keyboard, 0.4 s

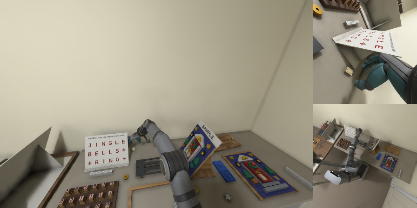R -156 562 596, -3 94 34, -100 0 -9, 40, tips 13 13 104, 20 66 105, 6 66 105. Base. Camera 643, 0 39 92, 100 0 0

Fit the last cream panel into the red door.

> a5 r1 w3 k7 e26 j2
